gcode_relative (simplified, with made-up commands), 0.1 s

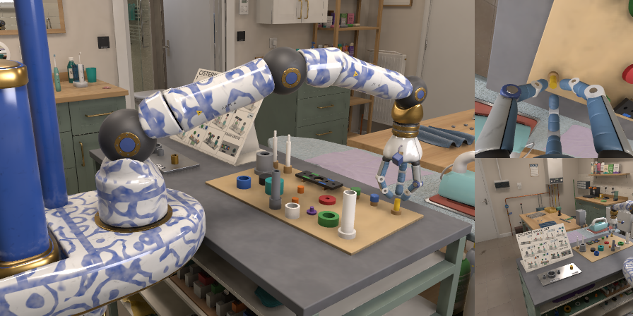R 662 -206 64, 1 0 -100, 2 100 0, 23, tips 0 -20 146, 17 10 147, -17 10 147. Base. Camera -257 -836 503, 54 78 -32, 82 -57 0

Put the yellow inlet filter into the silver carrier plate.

G91 G1 X0.0 Y0.0 Z-4.3 A0.0 B0.0 C0.0 S17.4
M100 (thumb) 0.0 2.4 0.0
M100 (index) -2.2 -1.5 -0.1
M100 (middle) 2.2 -1.1 -0.1
